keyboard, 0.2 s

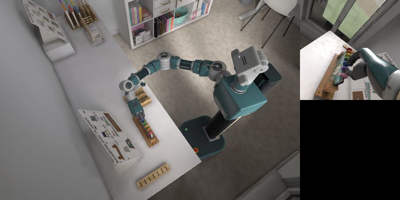R -77 1063 435, 9 97 -23, 46 -24 -85, 15, tips 15 32 124, 23 62 126, 7 62 125, -10 41 57, -22 41 52. Base. Camera 1990, -1 89 46, 100 1 0

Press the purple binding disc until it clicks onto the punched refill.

> d6 r36 s2 k1 q1 j3 z34 thumb 0 -13 -1 index 0 10 0 middle 0 10 0 ring 0 1 2 little 0 0 2
